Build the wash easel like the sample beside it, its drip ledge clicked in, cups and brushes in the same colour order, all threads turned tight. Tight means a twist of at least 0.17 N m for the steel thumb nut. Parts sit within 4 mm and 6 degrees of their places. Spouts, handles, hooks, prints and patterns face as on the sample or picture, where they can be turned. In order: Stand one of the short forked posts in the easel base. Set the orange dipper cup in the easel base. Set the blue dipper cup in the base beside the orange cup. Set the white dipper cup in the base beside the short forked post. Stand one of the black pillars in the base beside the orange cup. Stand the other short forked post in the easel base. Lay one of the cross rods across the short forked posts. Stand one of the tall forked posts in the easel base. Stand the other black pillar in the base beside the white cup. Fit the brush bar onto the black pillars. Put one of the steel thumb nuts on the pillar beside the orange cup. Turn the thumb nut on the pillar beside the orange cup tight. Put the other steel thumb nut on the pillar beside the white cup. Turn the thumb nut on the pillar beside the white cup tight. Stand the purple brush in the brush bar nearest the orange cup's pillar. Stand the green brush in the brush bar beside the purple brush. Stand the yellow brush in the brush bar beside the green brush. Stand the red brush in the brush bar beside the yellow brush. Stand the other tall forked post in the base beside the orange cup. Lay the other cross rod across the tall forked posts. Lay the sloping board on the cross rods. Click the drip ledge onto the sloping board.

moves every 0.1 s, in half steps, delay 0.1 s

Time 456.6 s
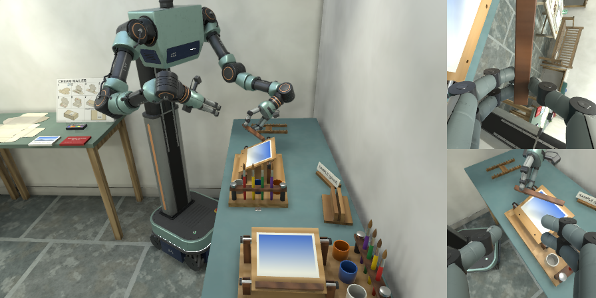C529 R479606511551561561578497438046t500468645i512531646m488531647e386595517 L517645555421550464454413480011t500515644i512487646m488487646e506602631

hold
hold
R520512518487488492500t500505500i500495500m500495500 L498496504
R540526533472476485500
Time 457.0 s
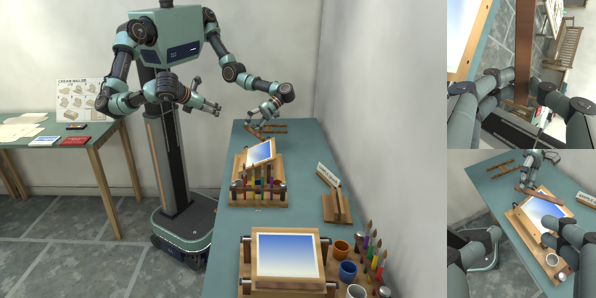C529 R479606511551561561578498438046t500468645i512531646m488531647e386595517 L518645555421550464454413480011t500515644i512487646m488487646e506602631

R562540547461466479500t500505500i500495500m500495500 L499496506
R573548551455460475500t500505500i500495500m500495500
R577552553454456476500t500503500i500498500m500498500
R577550553455454478500t500513496i500490497m500490497
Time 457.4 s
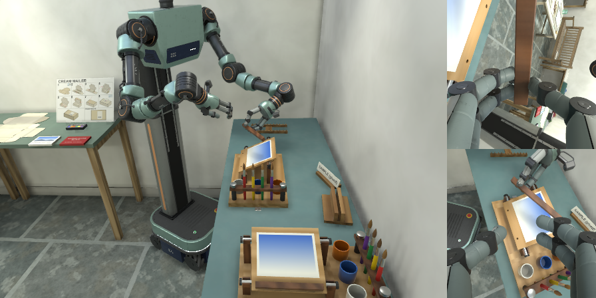C529 R490614519547568556588473460034t500474645i512525646m488525647e402606527 L517645555421550464454413480011t500515644i512487646m488487646e506603631

R578552555453452479500t500504499i500497499m500497499 Lt500472485i500526486m500525487
R577552553457452481500t500512496i500490498m500490498
R573554551460456484500t500495502i500503502m500503502
R569556549464458487500
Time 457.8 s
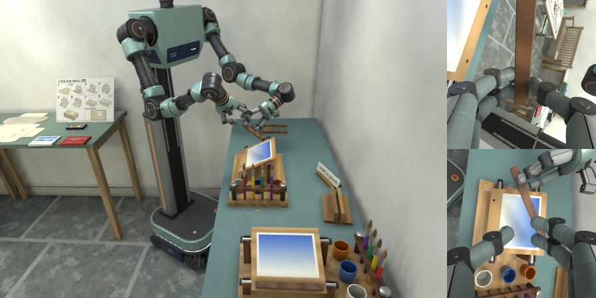C529 R508627530539579547588452507015t500485643i512517645m488517645e424612544 L517645555421550464454413480011t500515644i512487646m488487646e506603631

R550548540472466488500
R532538529480476492500
R512522514489488495500
hold
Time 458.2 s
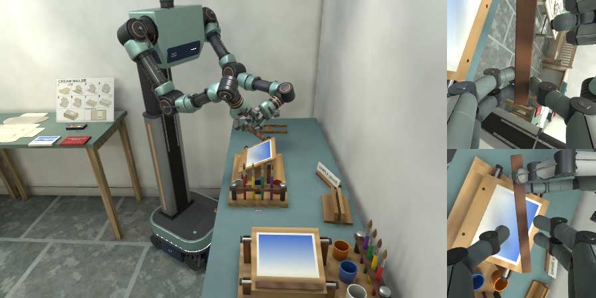C529 R518636537535584541580450534027t500477645i512522647m488522647e435613557 L518645556421550464454413480011t500515644i512487646m488487646e506603631

hold
hold
hold
hold
R504510509498498501500
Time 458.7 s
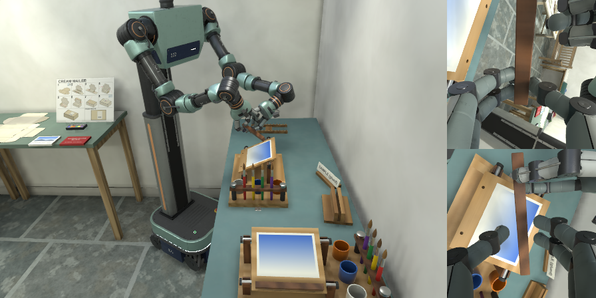C529 R518637537536584540579450534027t500477645i512522647m488522647e436613558 L518645555421550464454413480011t500515644i512487646m488487646e506603631

R510524515
R513530518
R512528516499500498500
R506518513
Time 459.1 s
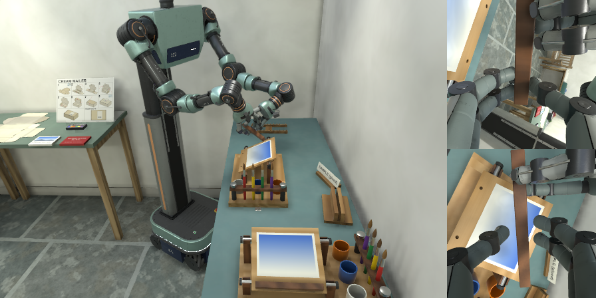C529 R520642540535585540579450536027t500477645i512522647m488522647e437613561 L518645556421550464454413480011t500515644i512487646m488487646e506603631

hold
hold
hold
Rt500505500i500495500m500494500
R498498501
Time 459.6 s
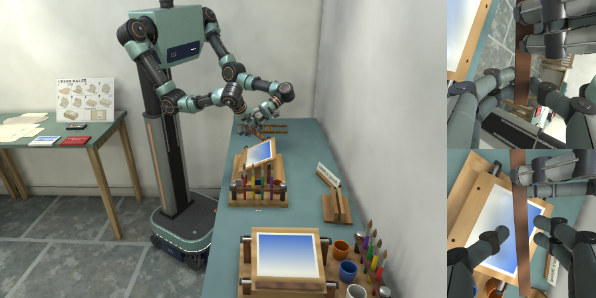C529 R521643541535585540579450536027t500477645i512522647m488522647e437613562 L518645556421550464454413480011t500515644i512487646m488487646e506603631

Rt500505500i500495500m500494500
Rt500505500i500495500m500494500
Rt500505500i500495500m500494500
Rt500505500i500495500m500494500
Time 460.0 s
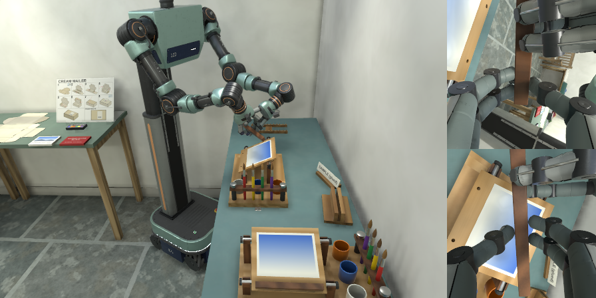C529 R521643541535585540579450536015t500483645i512516647m488515647e437613562 L518645556421550464454413480011t500515644i512487646m488487646e506603631

Rt500501500i500499500m500498499
Rt500512494i500490496m500489495
Rt500524487i500481491m500480490
Rt500532480i500475486m500474486
Rt500530482i500475488
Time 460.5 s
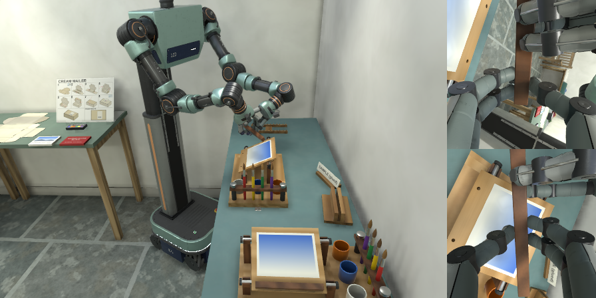C529 R521643541535585540579450536010t500486645i512513647m488512647e437613562 L518645555421550464454413480011t500515644i512487646m488487646e506603631

Rt500530482m500474487
Ri500476488
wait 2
Lt500485494i500514494m500513495
Lt500499500i500501500m500501500
Lt500501500i500499500m500499500
Lt500502500i500497500m500498500
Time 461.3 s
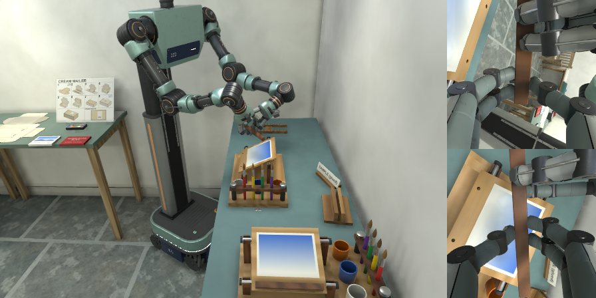C529 R521644541536585540579450536009t500487645i512513646m488512646e437613562 L518645556421550464454413480014t500516645i512486647m488486647e506603631

Lt500503499i500497499m500497499
Lt500503499i500497499m500497499
hold
Lt500501500i500496500m500497500
L506492505t500501501i500497501m500497501
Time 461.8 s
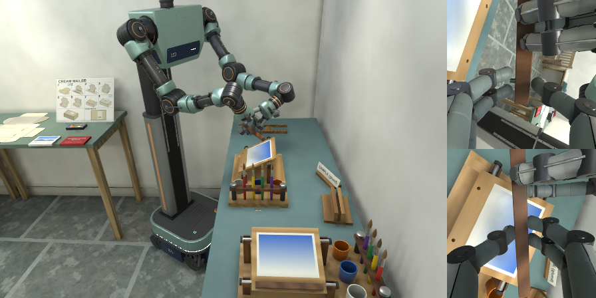C529 R521643541535585540579450536009t500487644i512513646m488512646e437613562 L518645556421550464454413480021t500520644i512482646m488482646e506603631

L521484512t500501501
L532476517t500501501
L533474519m500499500
L526480516
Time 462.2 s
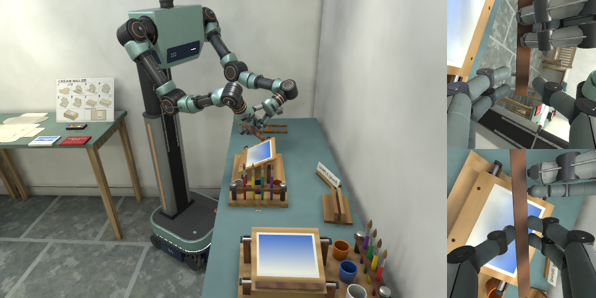C529 R521643541535585540579450536009t500487644i512513646m488512646e437613562 L522642558421550464454413480025t500521645i512479647m488480647e508602631

Lt500501500
hold
hold
L497498502
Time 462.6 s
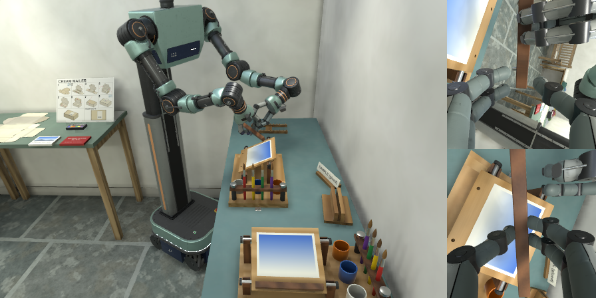C529 R521643541535585540579450536009t500487644i512513646m488512646e437613562 L525640559421550464454413480026t500522645i512479647m488479646e511600632

hold
hold
L497498502
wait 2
R481520501500514503500 L501504502486508488500t500496500i500505500m500505500
R463544499499530508500 L506512501473518475500
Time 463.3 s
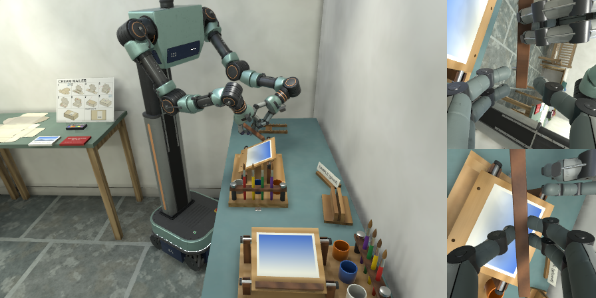C529 R521643541535585540579450536009t500487644i512513646m488512646e437613562 L525640559421550464454413480026t500522645i512479647m488479646e511601632

R444568500500544510500 L508520501459528463500t500496500i500505500
R438574499499550508500 L510522500456534458500t500498499i500503499
R438584499499552508500 L513528501453538455500t500488496i500509497m500509497
R450582499497548507500 L516530498452540453500t500497499i500503499m500502499
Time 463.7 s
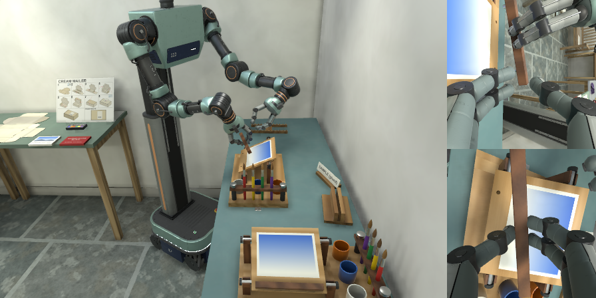C529 R510658540540587527589456509009t500487644i512513646m488512646e425619570 L527645559428559464432428515016t500517645i512485646m488484646e509602633

R474570498498536504500 L517534500454542452500t500491497i500508498m500507498
R497550500498522501500 L517532500457544452500t500504503i500496502m500497502
R506526501 L514530500459546453500
L512526499459548453500
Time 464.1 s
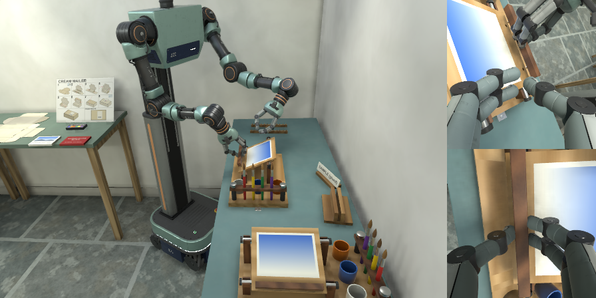C529 R506671539543588517590458489009t500487644i512513646m488512646e416621576 L531652559439570463425464555007t500512644i512489646m488488646e508603633

R498498501500500500500 L509520499463548455500
L507518500468546459500t500501500i500499500m500499500
L508520501480532472500
L508524501490518485500
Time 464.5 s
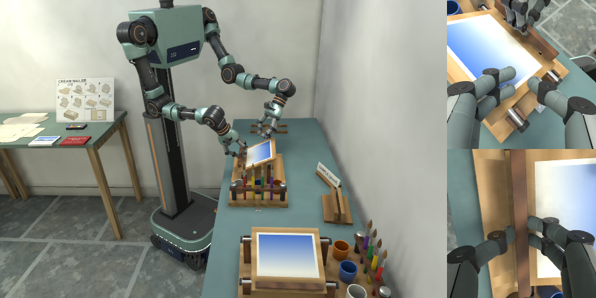C529 R506672539543589517590458489009t500487644i512513646m488512646e416621577 L534657558449578463442501582013t500516646i512485647m488486647e505605633

L508516501495506493500
hold
hold
hold
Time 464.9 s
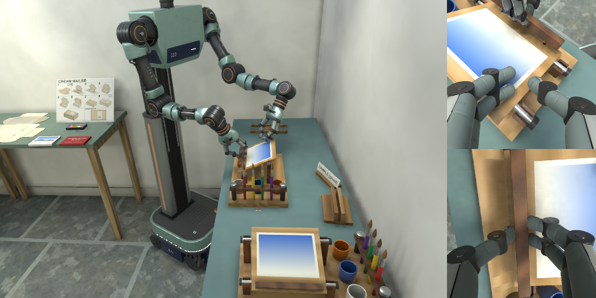C529 R506672539543589517590458489009t500487644i512513646m488512646e417621576 L536660558451579463446505584014t500516646i512485647m488485647e505604633

hold
hold
L497498500
hold
hold
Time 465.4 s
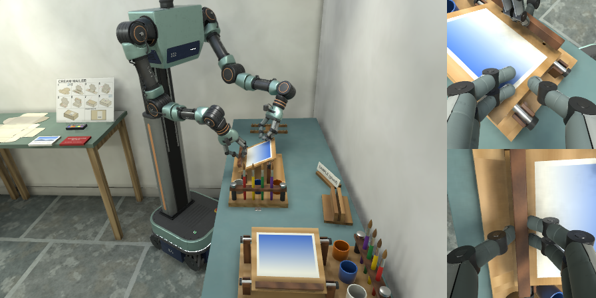C529 R506672539543589517590458489009t500487644i512513646m488512646e417621577 L535660558451579463446505584014t500516646i512485647m488485647e505604633

hold
R494500502 L495498503
R491504501500500497500 L491498504
L491498504
R496500501499500498500
